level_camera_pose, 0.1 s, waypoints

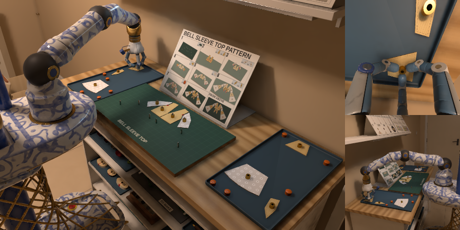R -191 684 1507, 1 100 0, -32 1 95, 18, tips 0 -17 133, 15 9 133, -15 8 133. Base. Camera 693, 0 55 83, 100 0 0
R452671627501600500468501595018t500500500i500500500m500500500 B500500500

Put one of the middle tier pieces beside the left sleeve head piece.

R452671627501600500468501595009t500504500i497498500m505498500
